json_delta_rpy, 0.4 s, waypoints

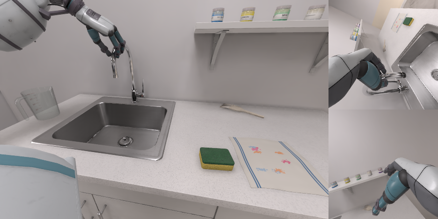R 827 -104 637, 6 86 -50, 89 18 41, 119, tips 21 -14 152, 30 130 154, 6 130 155. L 404 720 484, 36 40 -84, -73 69 1, 21, tips 20 -37 154, 29 -78 155, 6 -79 155. Camera 229 75 522, 51 73 -45, 82 -57 0

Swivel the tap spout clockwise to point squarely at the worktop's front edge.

{"right": {"position": {"x": 0.2, "y": 0.0, "z": -0.1}}, "left": {"position": {"x": -9.6, "y": -10.5, "z": 23.2}, "rotation": {"roll": 0.0, "pitch": 0.2, "yaw": 0.2}, "grip": 0.28, "thumb": {"thumb_x": 1.0, "thumb_y": 7.3, "thumb_z": 0.0}, "index": {"index_x": 0.0, "index_y": -7.6, "index_z": 0.0}, "middle": {"middle_x": 0.0, "middle_y": -8.4, "middle_z": -1.0}}}
